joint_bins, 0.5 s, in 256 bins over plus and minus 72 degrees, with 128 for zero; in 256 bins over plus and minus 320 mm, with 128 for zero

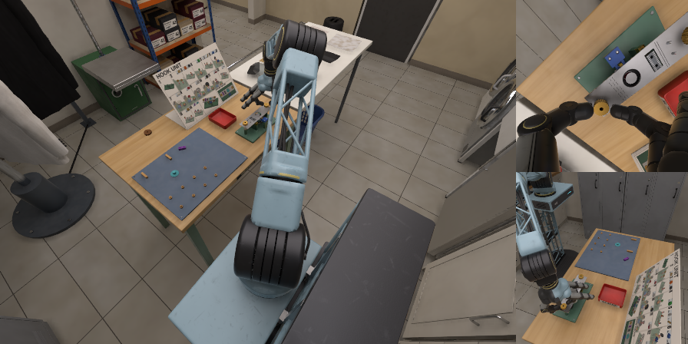R joints 64 61 18 63 -13 59 -94, 563 -695 85, 5 6 -100, 69 72 8, 25, tips 0 -25 158, 30 124 157, 0 23 160, -30 125 157. Torso joints 579. Base. Camera -16 144 863, 36 -47 -81, -80 -60 0

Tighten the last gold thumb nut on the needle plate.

132 133 140 123 112 137 62 42 128 128 128 128 128 128 128 128 128 128 128 128 128 128 128 128
